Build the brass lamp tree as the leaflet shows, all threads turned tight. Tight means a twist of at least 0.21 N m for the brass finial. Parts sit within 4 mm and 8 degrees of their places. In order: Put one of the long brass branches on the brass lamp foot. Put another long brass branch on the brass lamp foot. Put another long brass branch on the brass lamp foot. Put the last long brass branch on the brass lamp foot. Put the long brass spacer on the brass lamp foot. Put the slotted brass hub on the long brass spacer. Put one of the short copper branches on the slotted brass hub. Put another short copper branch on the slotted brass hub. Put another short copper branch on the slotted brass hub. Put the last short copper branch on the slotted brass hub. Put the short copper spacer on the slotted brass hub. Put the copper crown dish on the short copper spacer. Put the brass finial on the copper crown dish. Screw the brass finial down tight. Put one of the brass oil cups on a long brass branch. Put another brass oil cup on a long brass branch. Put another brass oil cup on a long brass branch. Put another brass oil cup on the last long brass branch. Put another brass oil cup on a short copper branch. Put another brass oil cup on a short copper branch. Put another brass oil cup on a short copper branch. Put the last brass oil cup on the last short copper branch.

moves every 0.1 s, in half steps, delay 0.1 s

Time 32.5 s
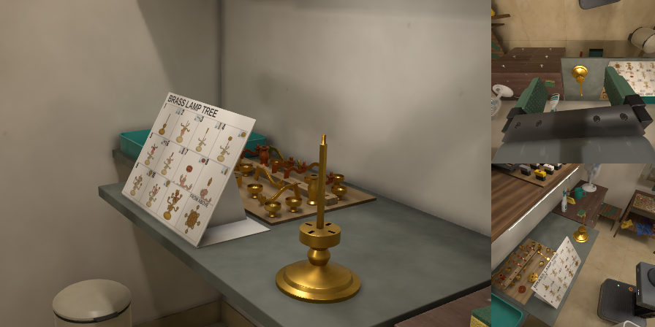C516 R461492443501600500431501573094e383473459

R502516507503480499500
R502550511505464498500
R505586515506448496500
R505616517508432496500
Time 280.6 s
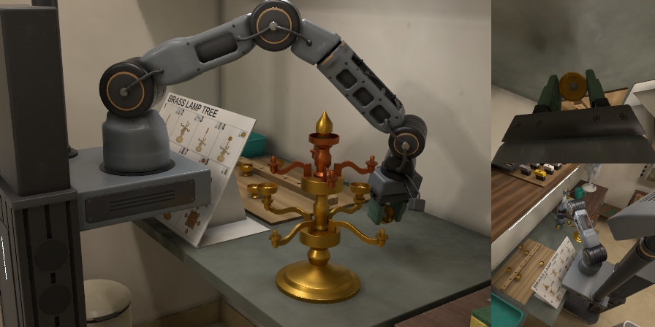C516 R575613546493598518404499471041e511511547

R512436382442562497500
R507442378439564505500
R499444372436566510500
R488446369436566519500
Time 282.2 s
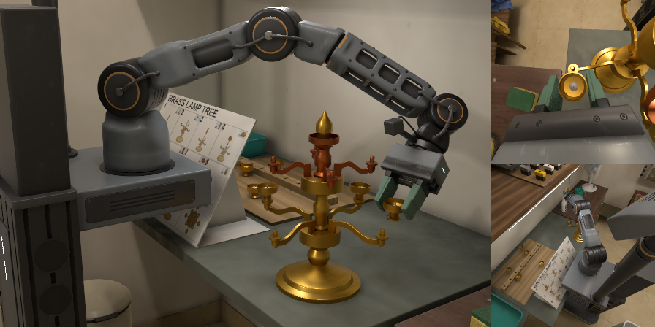C516 R561591490450571451428497569041e512519536

R476506472502498502500
R488510486
R495516495
hold
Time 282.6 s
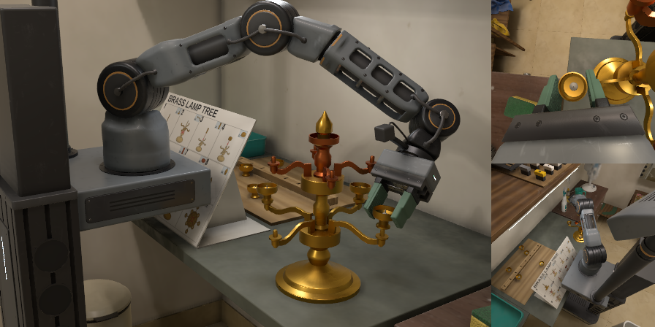C516 R557592485449571451427495568041e511518534

R500504502
hold
hold
R500508500
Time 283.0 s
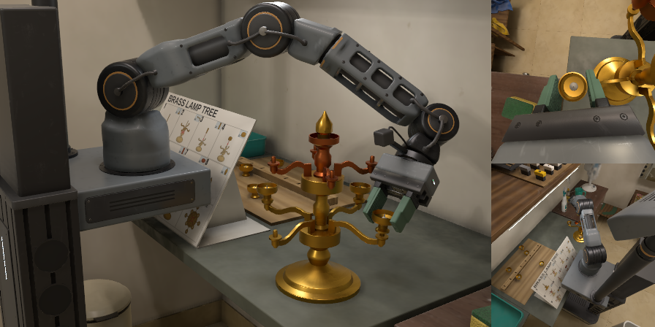C516 R557594485449571451427495568041e511518534

R498516500500500500513
hold
R500504500
hold
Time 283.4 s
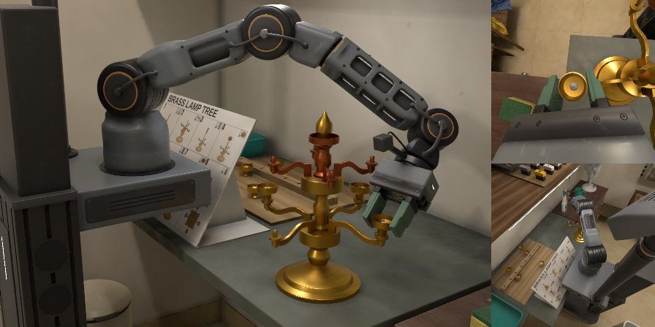C516 R556596485449571451427495568049e512519533

hold
hold
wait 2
R516500515
R532498529
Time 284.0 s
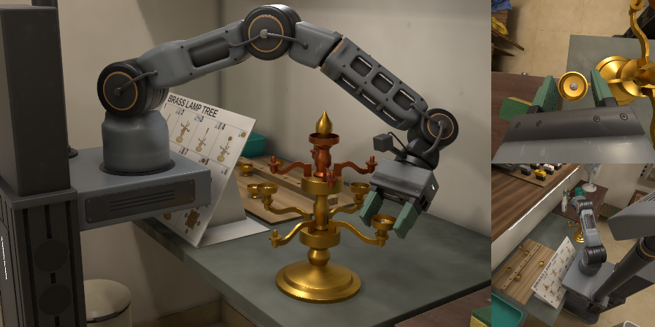C516 R557596485449571451427495568054e512520534

R548490542500498500500
R557480547500494498508
R558470570505488495500
R552466595507484493500
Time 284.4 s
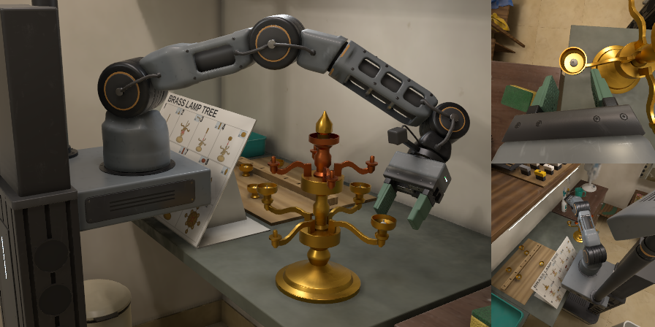C516 R567593494452572450425496566054e516525540

R530470620507480493500
R508480631509478493500
R486488633509476491500
R473494634511476492500
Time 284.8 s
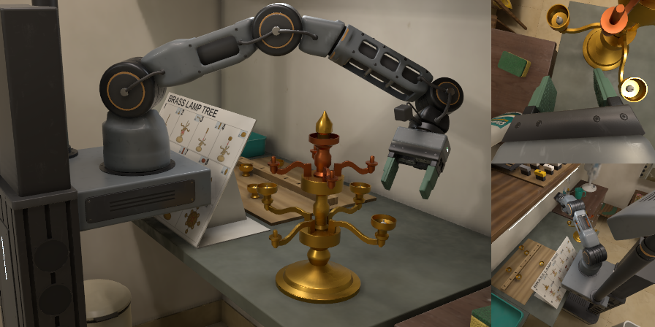C516 R572588516461576448417496556062e514517550

R462500632511476492500
R456506629513476494500
R448510628513476494500
R442512625513476494500
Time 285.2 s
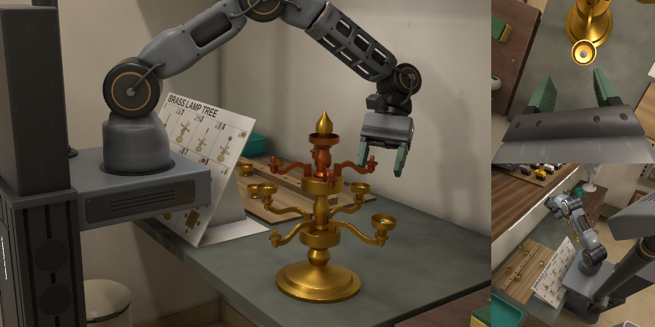C516 R564588547477583449407498538062e504500566

R437514622513474494500
R433516619515474496500
R427520618515476496500
R426522614514476498500
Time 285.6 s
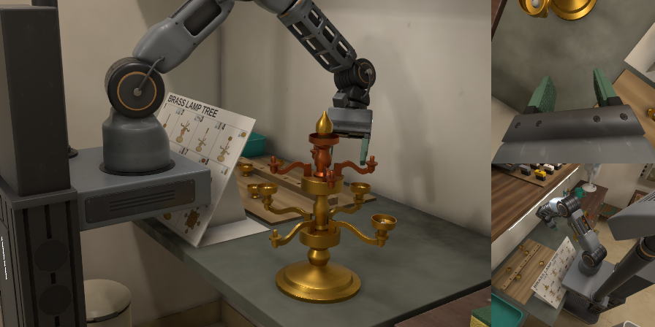C516 R551591572490588453402499520062e494492576

R422526611514476498500
R421530607514476498500
R415534606514476498500
R415536604514476500500
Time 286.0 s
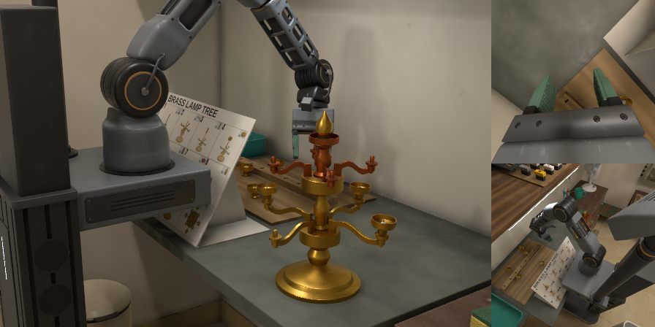C516 R537596592498592460400500504062e487490583

R412542600514478500500
R412550596512478500500
R418560585512480502500
R426568572512482502500
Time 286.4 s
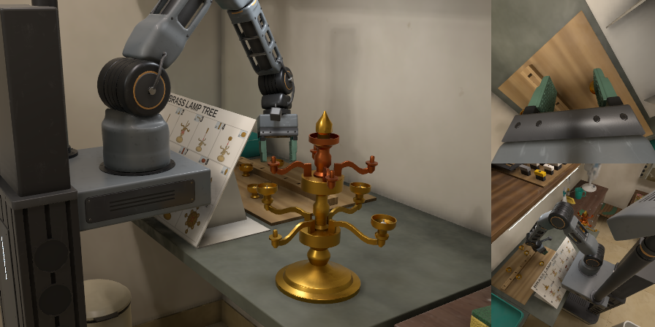C516 R518604613505595468401501488062e480490593

R450564547510488502500
R472554526506492501500
R490532511
R497512504502498500500
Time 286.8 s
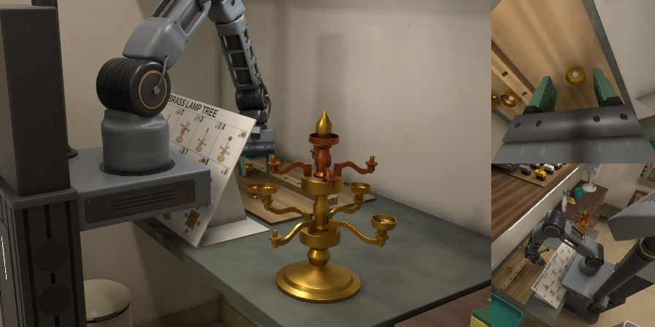C516 R507618624507596474403501478062e478497604

hold
hold
hold
hold
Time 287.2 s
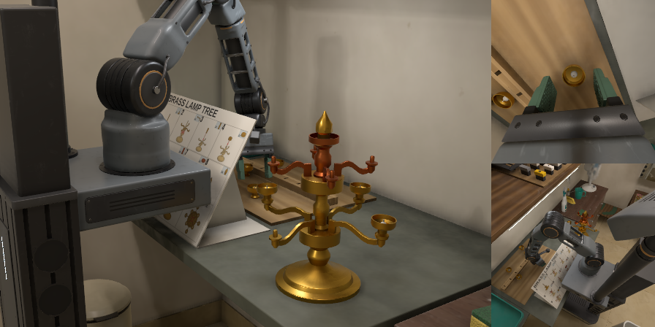C516 R507618625507597475403501477062e478497604

R502510498
R502522498
R500534500500500502500
R500536500
R500532500
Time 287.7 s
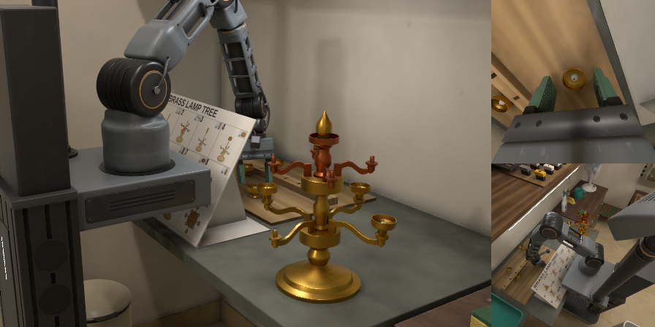C516 R507624625506597475403500477062e480501606

R500524500
R500512500
hold
hold
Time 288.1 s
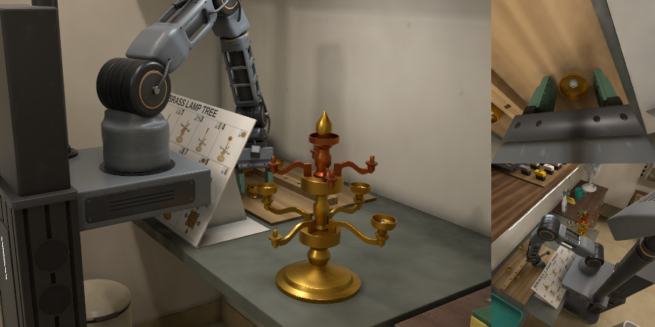C516 R507628625506597475403500477062e482504608

R500500500500500500460
R500500500500500500460
R500500500500500500460
hold
R500500500500500500460
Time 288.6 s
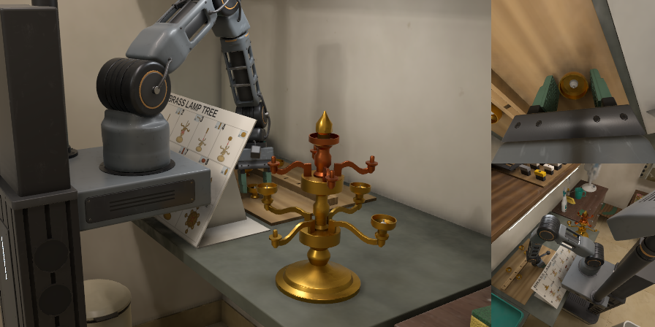C516 R507628625506597475403500477043e482504608

R500500500500500500460
R500500500500500500490
R500500500500500500490
R500500500500498500490
hold
R500500500500500500500
